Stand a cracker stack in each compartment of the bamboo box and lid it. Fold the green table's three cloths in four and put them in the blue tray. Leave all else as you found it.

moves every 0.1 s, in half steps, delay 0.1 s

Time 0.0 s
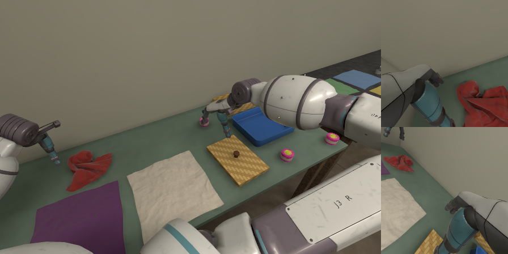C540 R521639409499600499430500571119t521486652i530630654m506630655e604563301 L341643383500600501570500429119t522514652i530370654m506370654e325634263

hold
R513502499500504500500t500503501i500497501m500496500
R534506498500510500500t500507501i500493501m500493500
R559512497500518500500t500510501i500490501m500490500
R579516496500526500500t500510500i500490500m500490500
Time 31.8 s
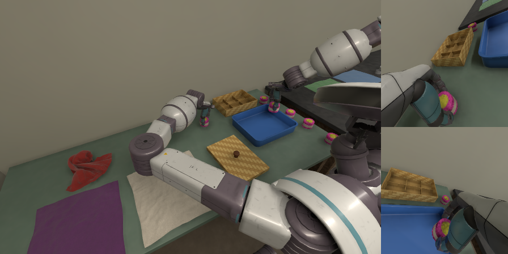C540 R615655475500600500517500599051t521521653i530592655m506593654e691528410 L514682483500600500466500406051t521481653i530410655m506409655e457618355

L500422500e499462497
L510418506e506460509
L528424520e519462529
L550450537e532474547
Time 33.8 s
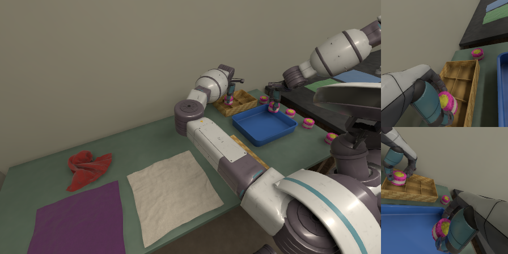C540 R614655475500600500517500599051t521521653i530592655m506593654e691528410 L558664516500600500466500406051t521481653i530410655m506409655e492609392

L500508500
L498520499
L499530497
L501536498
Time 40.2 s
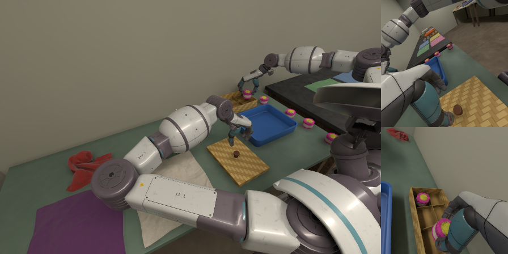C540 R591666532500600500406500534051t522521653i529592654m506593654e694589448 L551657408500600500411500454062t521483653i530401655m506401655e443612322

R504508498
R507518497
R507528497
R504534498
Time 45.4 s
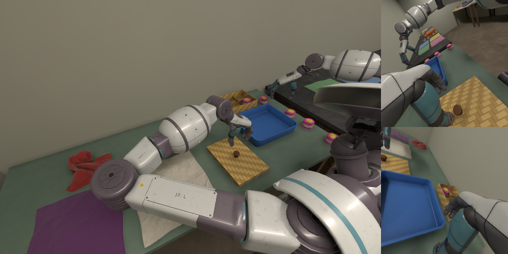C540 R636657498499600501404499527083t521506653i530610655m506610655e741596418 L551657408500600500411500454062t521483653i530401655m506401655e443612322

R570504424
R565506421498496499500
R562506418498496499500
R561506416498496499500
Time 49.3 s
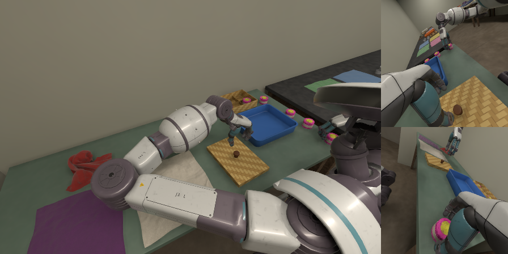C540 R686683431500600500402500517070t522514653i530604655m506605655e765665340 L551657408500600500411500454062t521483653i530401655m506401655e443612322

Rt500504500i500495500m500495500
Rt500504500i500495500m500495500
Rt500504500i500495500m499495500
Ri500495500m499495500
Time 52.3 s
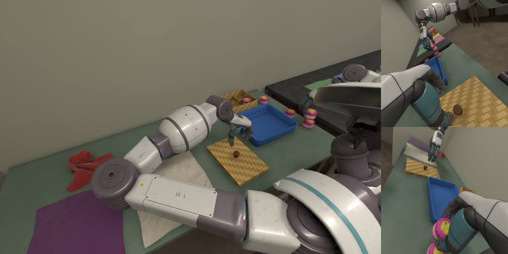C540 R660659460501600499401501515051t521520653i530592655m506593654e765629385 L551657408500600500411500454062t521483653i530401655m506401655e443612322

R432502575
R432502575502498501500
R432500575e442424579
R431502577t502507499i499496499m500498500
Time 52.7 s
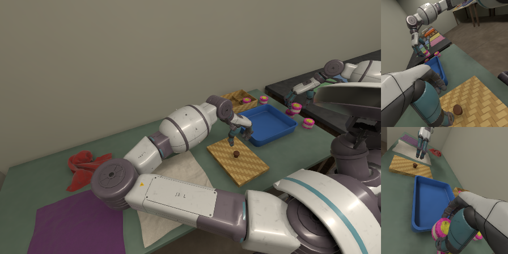C540 R646659476501600499401501515051t521520653i530592655m506593654e756609403 L551657408500600500411500454062t521483653i530401655m506401655e443612322

R431504577
R433502578503500502500
R432502575
R432502575502498501500
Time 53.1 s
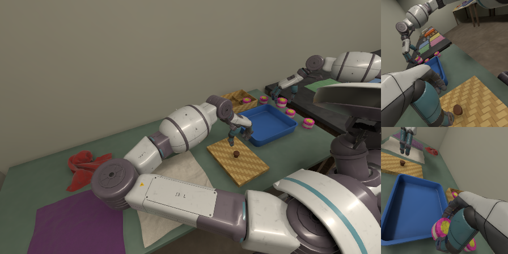C540 R632659493501600499401501514051t523521653i529592654m505593655e741595419 L551657408500600500411500454062t521483653i530401655m506401655e443612322

R432502575
R433502578t500506500
R434502577
R434502577
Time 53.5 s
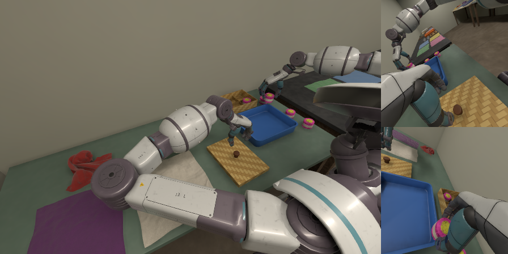C540 R617659509500600499401500513051t523521653i529592654m505593655e723588432 L551657408500600500411500454062t521483653i530401655m506401655e443612322

R432502575
R432502575502498501500
R434502577
R434502577
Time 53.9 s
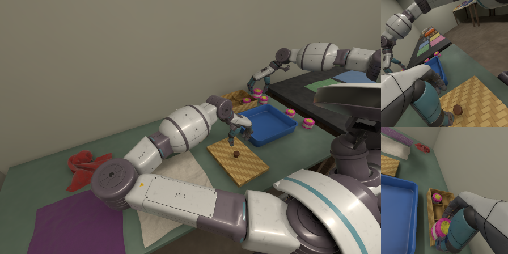C540 R603659524500600499401500513051t522521654i529592654m505592655e703588444 L551657408500600500411500454062t521483653i530401655m506401655e443612322

R434500577503500499500t499506499e396530543
R435504572e399546539
R440514568e400554533 Le500504500
R457524553e420550525
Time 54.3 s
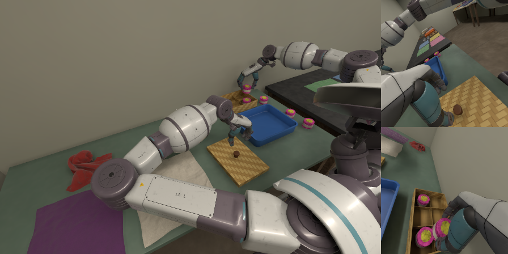C540 R587659542500600499401500512051t521521653i529592654m505592655e676597454 L551657408500600500411500454062t521483653i530401655m506401655e443612322

R479532529
R498530511
hold
R503502499
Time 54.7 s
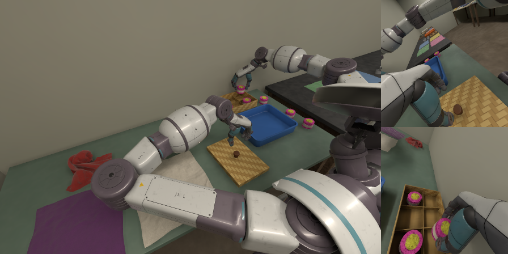C540 R583665548500600499401500512051t521521653i529592654m505592655e670602456 L550658408500600500411500454062t521483653i530401655m506401655e443612322

hold
hold
hold
R502508501
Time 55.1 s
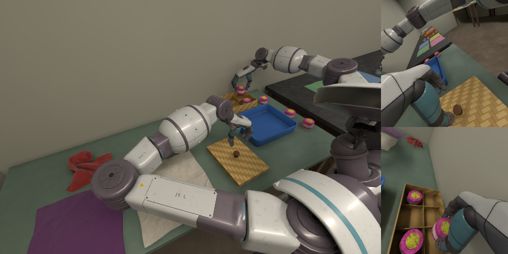C540 R583665548500600500401500512051t521521653i529592654m505592655e671602456 L551657408500600500411500454062t521483653i530401655m506401655e443612322

R503518502
R503532502
R503538502
R502542501
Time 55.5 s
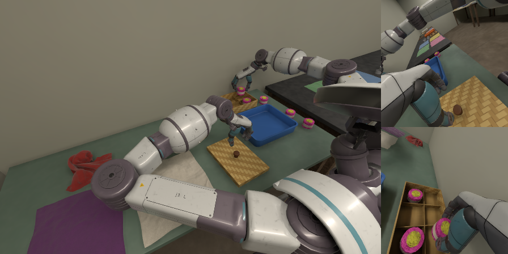C540 R584670548500600500401500512051t521521653i529592654m505592655e671605456 L551657408500600500411500454062t521483653i530401655m506401655e443612322

R500542500
R500540500
R500536500
R500528500
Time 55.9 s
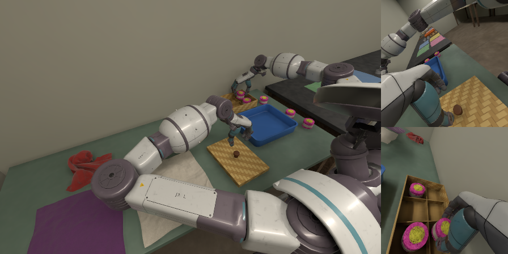C540 R584678548500600500401500512051t521521653i529592654m505592655e671608456 L551657408500600500411500454062t521483653i530401655m506401655e443612322

R499518502
R500510500
hold
hold
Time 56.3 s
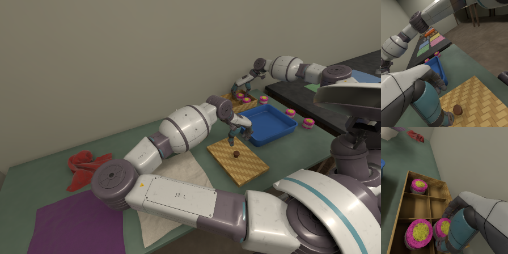C540 R584682548500600500401500512051t521521653i529592654m505592655e670610457 L551657408500600500411500454062t521483653i530401655m506401655e443612322

hold
Rt500503500i500498500m500499500
Rt500501500i500499500m500499500
Rt500499500i500501500m500501500
Ri500501500
Rt500499500i500502500m500502500
Rt500499500i500502500m500502500
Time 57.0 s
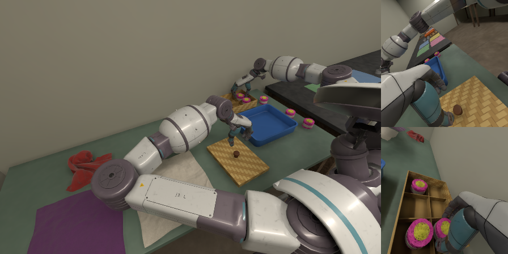C540 R584682548500600500401500512054t521519653i529593654m505594655e670610457 L551657408500600500411500454062t521483653i530401655m506401655e443612322

Rt500496500i500504500m500504500
Ri500505500m500503500
hold
Rt500497500i500501500m500502500
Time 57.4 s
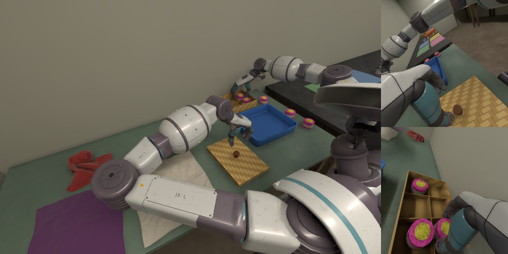C540 R584682548500600500401500512059t521517653i529598654m506596655e670610457 L551657408500600500411500454062t521483653i530401655m506401655e443612322

Rt501497500i500499500
Rt501496500m500502500
hold
hold
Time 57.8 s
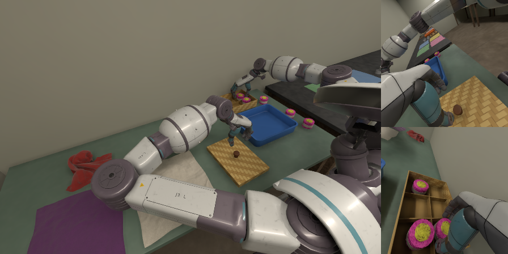C540 R584682548500600500401500512060t521516653i529597654m506597655e670610457 L551657408500600500411500454062t521483653i530401655m506401655e443612322

Rm499502500
hold
hold
Rt501497500
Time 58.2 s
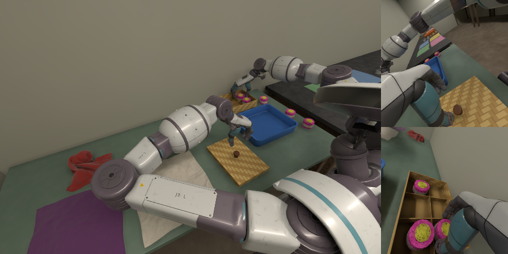C540 R584682548500600500401500512061t521516653i529597654m505597655e670610457 L551657408500600500411500454062t521483653i530401655m506401655e443612322

Rm500502500
hold
Rm500502500
hold
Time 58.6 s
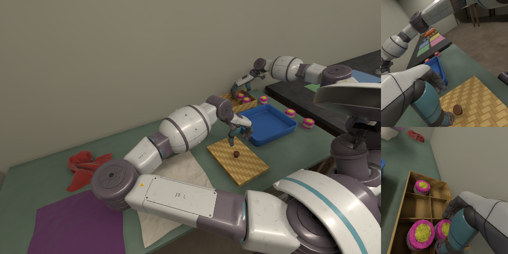C540 R584682548500600500401500512062t521515653i529597654m505598655e670610457 L551657408500600500411500454062t521483653i530401655m506401655e443612322

hold
hold
hold
hold
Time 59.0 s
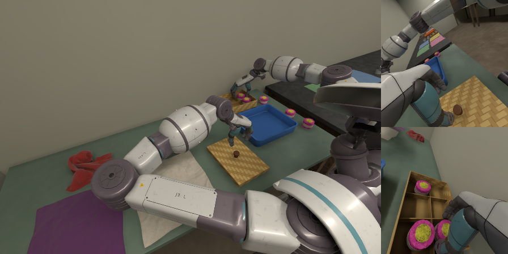C540 R584682548500600500401500512063t521515653i529597654m505598655e670610457 L551657408500600500411500454062t521483653i530401655m506401655e443612322

Rt501499500
R500496500
R500486500
R500472500t501500500m500500501
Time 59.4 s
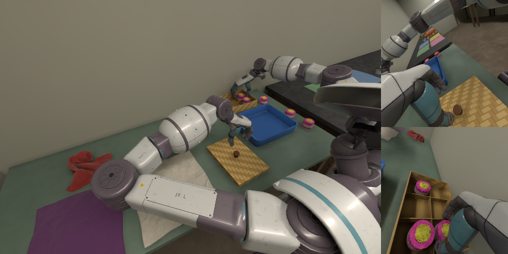C540 R584681548500600500401500512063t522514653i529597654m505599655e670610457 L551657408500600500411500454062t521483653i530401655m506401655e443612322

R500462500t500502500m501500500
R500458500t499503500i500501500
R500460500m500500499
R500470500
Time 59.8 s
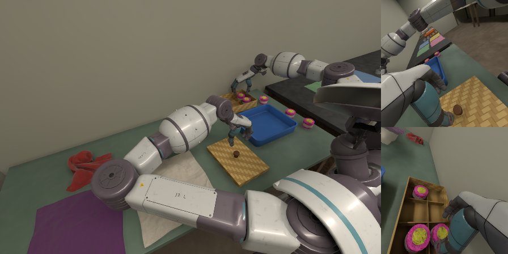C540 R584674548500600500401500512062t522516653i529598654m506599655e671607456 L551657408500600500411500454062t521483653i530401655m506401655e443612322

Rt500501500
R499496502t500501500
hold
hold
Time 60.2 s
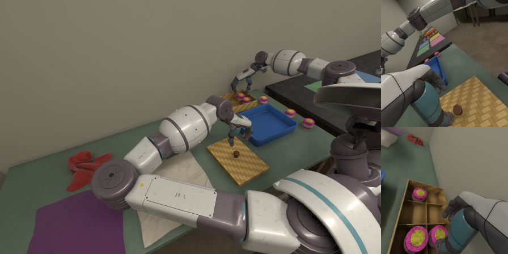C540 R584671548500600500401500512061t521517653i529598654m506599654e671605456 L551657408500600500411500454062t521483653i530401655m506401655e443612322

R507482493t500497500i500504500m500503500
R517462485t500494500i500507500m500506500
R536446473t500491500i500510500m500509500
R552446460t500491500i500508500m500509500
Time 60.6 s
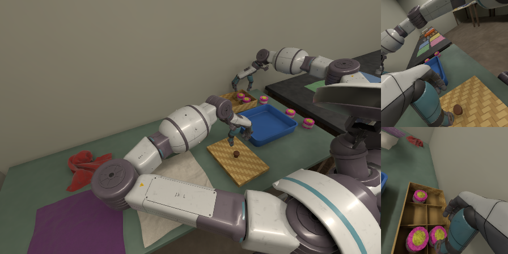C540 R586666546500600500401500512070t521513653i530603654m506603654e674602455 L550658408500600500411500454062t521483653i530401655m506401655e443612322

R566462449499502502500
R573482442499504502500
R577494440
R575496439498502499500
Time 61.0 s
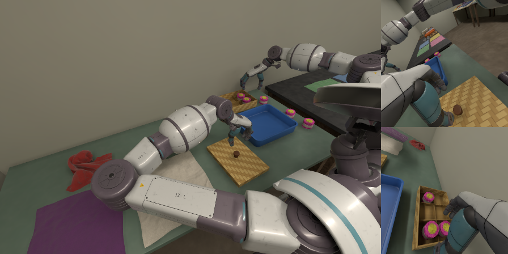C540 R600659535500600501401500514083t521506653i530610654m506610654e694596449 L551657408500600500411500454062t521483653i530401655m506401655e443612322

R575498439498504499500
R573496438
R576496437497504501500
R575496439497504501500
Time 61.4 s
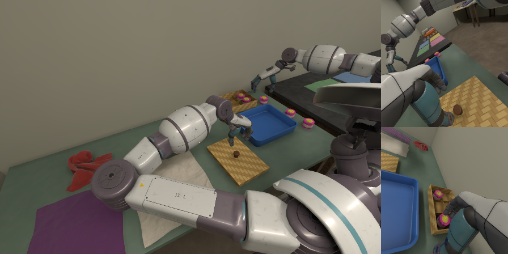C540 R615658522500600501401500516084t521506653i530610654m506610654e714595440 L551657408500600500411500454062t521483653i530401655m506401655e443612322

R577498440
R575496439498502499500
R575498439498504499500
R573500435498504499500
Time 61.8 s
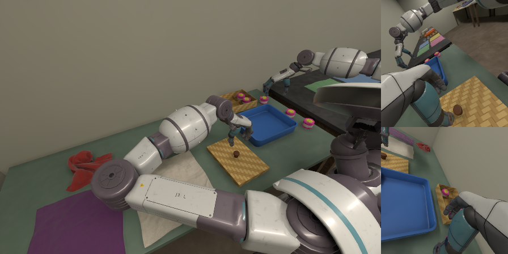C540 R633658507500600501402500520084t521506653i530610654m506610654e736599424 L551657408500600500411500454062t521483653i530401655m506401655e443612322

R571504434497504501500
R568504432
R566506431498502499500
R564508427498502499500
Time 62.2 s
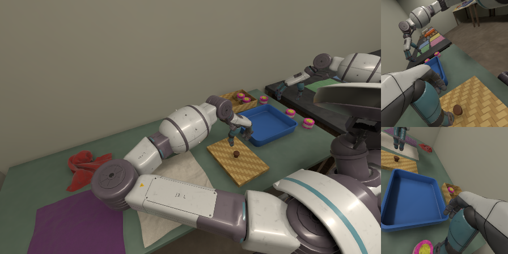C540 R646658494500600501402499521084t521506653i530610654m506610654e748604413 L551657408500600500411500454062t521483653i530401655m506401655e443612322

R564510427498504499500
R565508428
R564508430498502499500
R563510431498502499500
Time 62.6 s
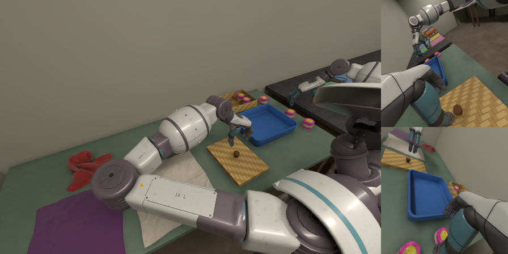C540 R659660479500600501403500524084t521506653i530610654m506611654e760616396 L551657408500600500411500454062t521483653i530401655m506401655e443612322

R557522437498504499500e534552422
R549532446
R529538469
R509536489
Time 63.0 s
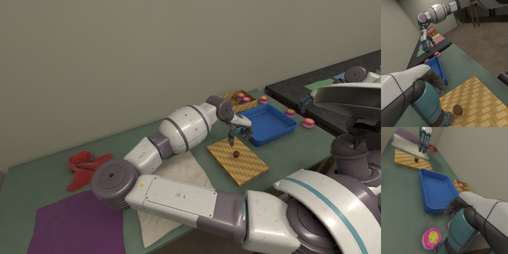C540 R670665466500600501403500526084t521506653i530610654m506611654e767628380 L551657408500600500411500454062t521483653i530401655m506401655e443612322

R500524500
R499510502
hold
hold
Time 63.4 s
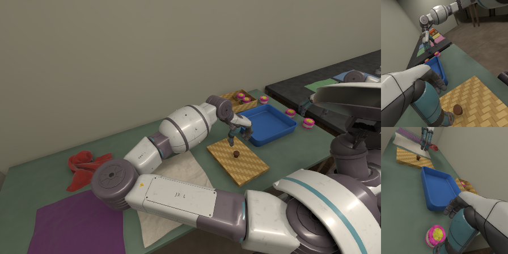C540 R670669466500600500403500525084t521506653i530610654m506611654e767630378 L551658408500600500411500454062t521483653i530401655m506401655e443612322

R502510501
R502522501
R502534501
R500542500
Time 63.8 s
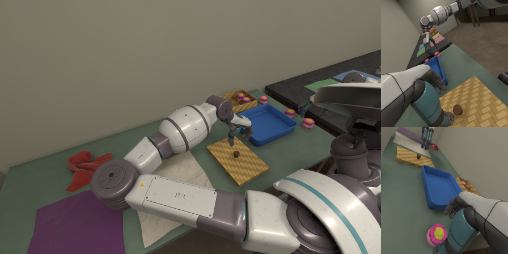C540 R671672466500600500403500526084t521506653i530610654m506611654e767630377 L551657408500600500411500454062t521483653i530401655m506401655e443612322

R500544500
R500542500
R502532501
R502522501
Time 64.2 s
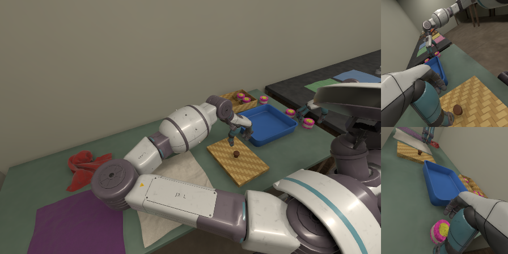C540 R671681466500600500403500526084t521506653i530610654m506611654e768630377 L551657408500600500411500454062t521483653i530401655m506401655e443612322

R500510500
R500504500
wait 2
Rt500504500i500496500m500496500
Rt500506500i500494500m500495500
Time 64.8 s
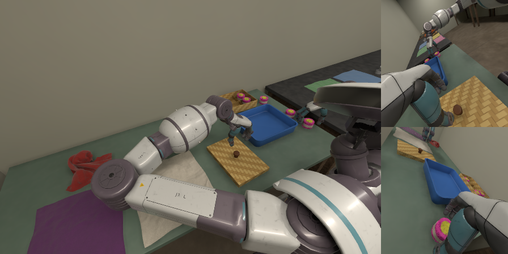C540 R671683466500600500403500526084t521506653i530610654m506611654e768631377 L551657408500600500411500454062t521483653i530401655m506401655e443612322

Rm500495500
Rt500505500i500495500m500495500
Rt500504500i500495500m500495500
Rt500504500i500495500m500495500
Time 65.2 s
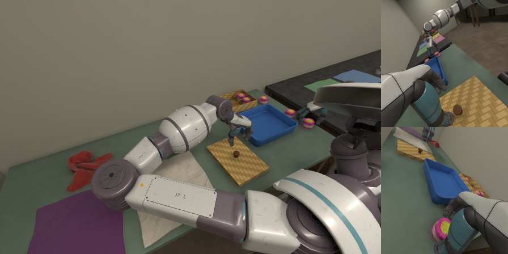C540 R671683466500600500403500526072t521512653i529603654m506605654e768631377 L551657408500600500411500454062t521483653i530401655m506401655e443612322

Rt500504500i500495500m500495500
Rt500504500i500495500m500495500
Rt500504500i500495500m500495500
Rt500504500i500495500m500495500
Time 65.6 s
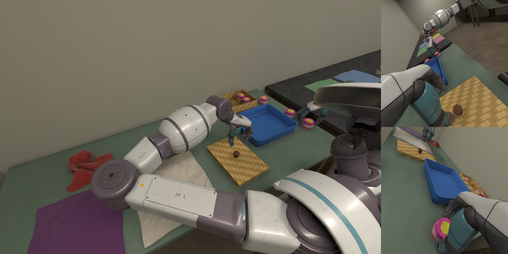C540 R671683466500600500403500526060t521517653i529597654m506598654e768631377 L551657408500600500411500454062t521483653i530401655m506401655e443612322

Rt500504500i500495500m500495500
Rt500499500i501500500m500495500
Rm500495500
Rt500503500i500498500m500501500
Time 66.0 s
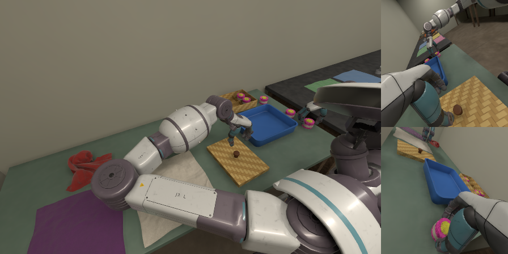C540 R671683466500600500403500526054t521518653i530593655m506592654e768631377 L551657408500600500411500454062t521483653i530401655m506401655e443612322

Rt500508500i500496500m500501500
Rt500509499
Ri500495499m500497499
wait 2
R500478500
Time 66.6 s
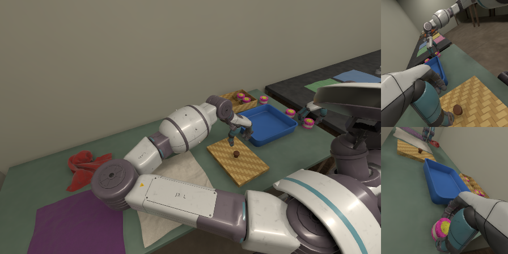C540 R671683466500600500403500526051t521520653i530592654m506592654e768631377 L551657408500600500411500454062t521483653i530401655m506401655e443612322

R500450500
R498422499
R496408502e497484515
R481408511 Le500498500
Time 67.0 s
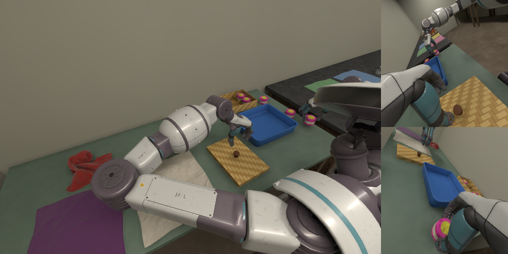C540 R671674466500600500403500526051t521520653i530591654m506592654e768631377 L551657408500600500411500454062t521483653i530401655m506401655e443612322

R462424523
R436450537500502500500 L499498502
R419484548
R410498554500502500500
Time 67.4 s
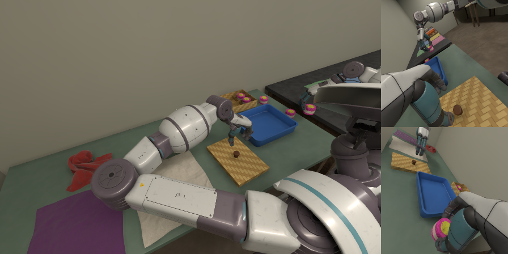C540 R663658470500600500403500526051t521520653i530591654m506592654e764623387 L551657408500600500411500454062t521483653i530401655m506401655e443612322

R409502553
R410500551502502501500
R410500551502504501500
R410500554
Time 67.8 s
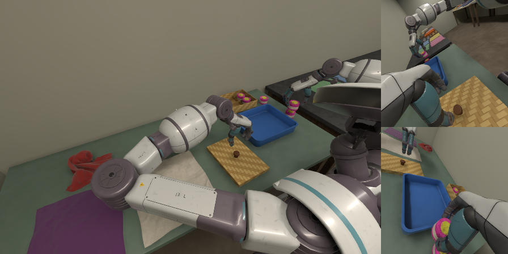C540 R645658482501600499404501527051t521520653i530591654m506592654e755610404 L551657408500600500411500454062t521483653i530401655m506401655e443612322

R410502554502502501500
R410502554502502501500
R412502553502502501500
R410502551502502501500
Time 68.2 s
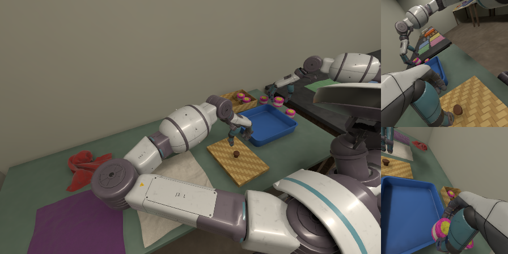C540 R626658493501600499404501529051t521520653i530591654m506592654e740599420 L551657408500600500411500454062t521483653i530401655m506401655e443612322

R409502553502504501500e420476562
R410500554e417480559
R410502554
R410502554502502501500
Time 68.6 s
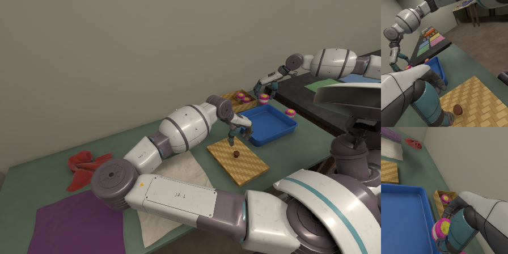C540 R607658504501600499405501531051t521520653i530591654m506592654e723593434 L551657408500600500411500454062t521483653i530401655m506401655e443612322

R410500554
R412500553502504501500
R412502553
R419514548
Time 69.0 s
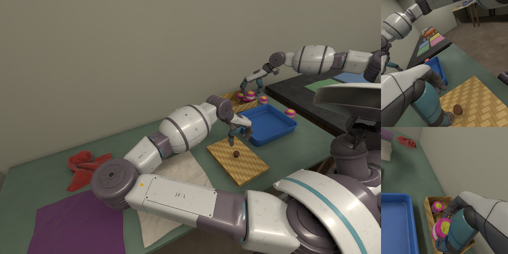C540 R588658515501600499405501532051t521520653i530591654m506592654e703589444 L551657408500600500411500454062t521483653i530401655m506401655e443612322

R431524541503502502500
R459534526
R488536511
R502526504
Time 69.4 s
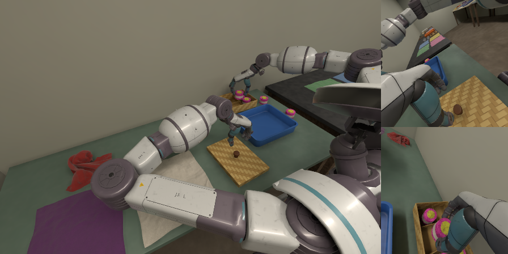C540 R574662524500600499406500534051t521520653i530591654m506592654e688591450 L550657408500600500411500454062t521483653i530401655m506401655e443612322

hold
hold
hold
R503510499
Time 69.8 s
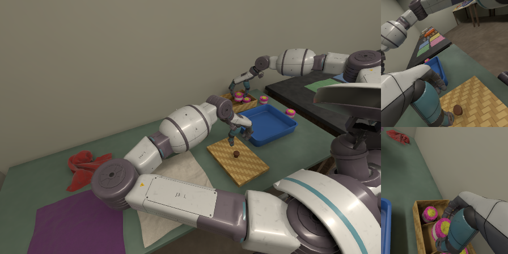C540 R574665524500600500406500534051t521520653i530591654m506592654e688592450 L551657408500600500411500454062t521483653i530401655m506401655e443612322

R506518502
R505530503
R502536501
R500540500
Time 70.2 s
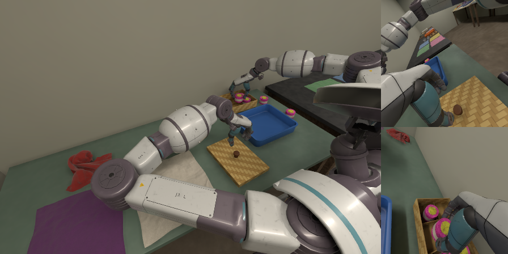C540 R575669524500600500406500534051t521520653i530591654m506592654e688594451 L551657408500600500411500454062t521483653i530401655m506401655e443612322

R500540500
R500538500
R500536500
R500528500
